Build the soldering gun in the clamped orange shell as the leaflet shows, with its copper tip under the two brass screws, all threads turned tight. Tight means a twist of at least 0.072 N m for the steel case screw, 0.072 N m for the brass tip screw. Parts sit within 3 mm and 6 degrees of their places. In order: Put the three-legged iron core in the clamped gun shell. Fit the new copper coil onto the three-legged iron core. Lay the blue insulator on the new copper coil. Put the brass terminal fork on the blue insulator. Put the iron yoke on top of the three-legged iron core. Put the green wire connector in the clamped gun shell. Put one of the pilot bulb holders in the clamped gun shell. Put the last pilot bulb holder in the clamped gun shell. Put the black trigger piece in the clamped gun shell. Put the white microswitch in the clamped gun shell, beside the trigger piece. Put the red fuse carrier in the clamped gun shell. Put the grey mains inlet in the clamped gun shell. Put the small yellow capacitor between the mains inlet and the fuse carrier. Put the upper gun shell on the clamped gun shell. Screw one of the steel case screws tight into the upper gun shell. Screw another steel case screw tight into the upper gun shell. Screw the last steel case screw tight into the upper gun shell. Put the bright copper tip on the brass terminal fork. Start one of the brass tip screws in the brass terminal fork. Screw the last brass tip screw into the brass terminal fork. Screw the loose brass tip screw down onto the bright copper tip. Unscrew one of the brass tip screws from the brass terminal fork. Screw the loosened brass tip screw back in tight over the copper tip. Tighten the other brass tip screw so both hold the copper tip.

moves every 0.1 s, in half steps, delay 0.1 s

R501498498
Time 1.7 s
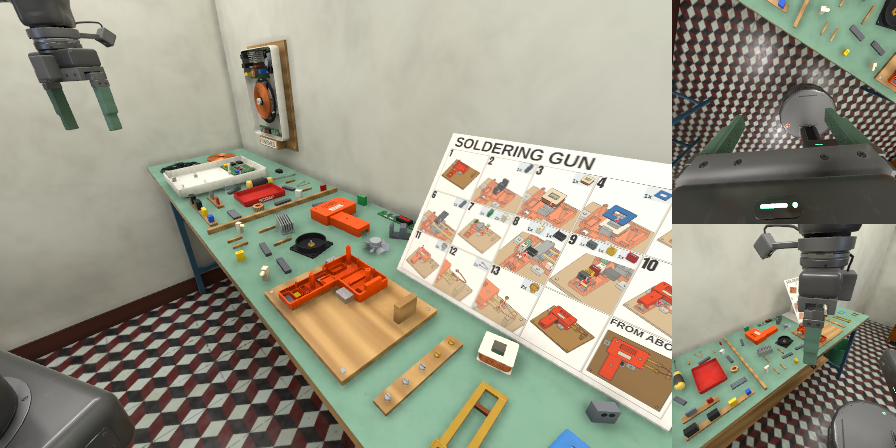C528 R384525402500600500595500468110e389432316

R514502500500506500500
R538506502501514498460
R567512505503522500460
R595514508503526500460
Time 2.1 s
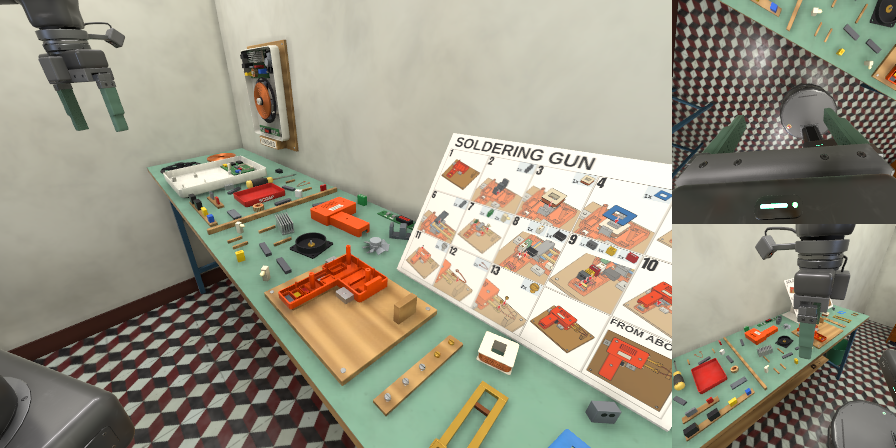C528 R391527403500600501591500459085e391432317

R614518511503530500460
R623520513504532498474
R627522513502532497500
R627520513502530497500
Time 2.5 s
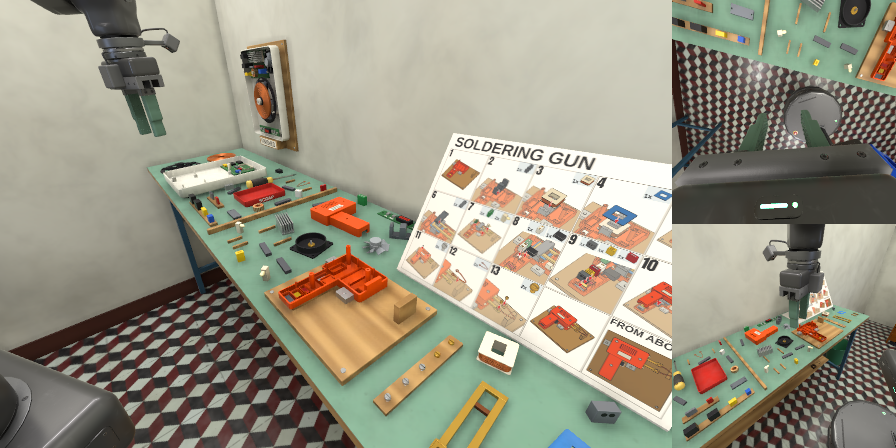C528 R416531406501600502580500439044e397434323

R628520512502530497500
R628520512502532497500
R628522512502532497500
R627522513502530497500
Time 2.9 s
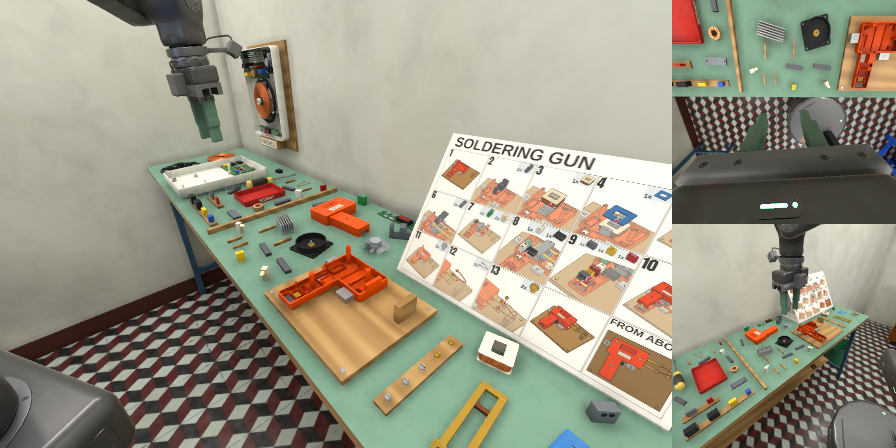C528 R443536409503600503564500423044e406438332

R626520512502530497500
R626520512501532496500
R627520511501532496500
R626522512502530497500
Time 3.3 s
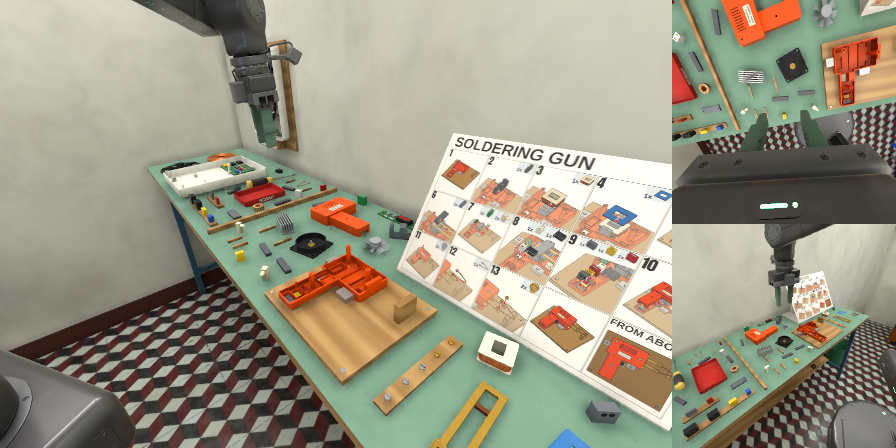C528 R470541413506600502544500410044e419445342

R626520512503530495500
R624520511501530496500
R624520511501532496500
R626522512501532496500
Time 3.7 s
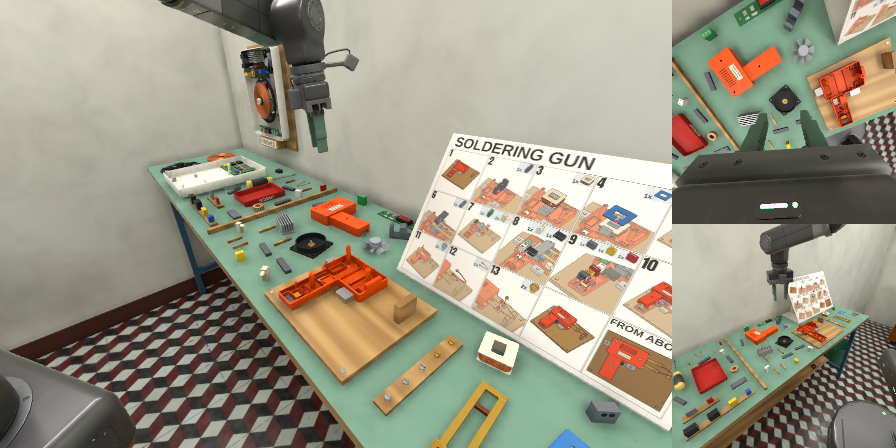C528 R497545416508600502523500403044e434456351

R624522511501530496500
R624522511501530496500
R620532511501530496500
R611550509501532496500
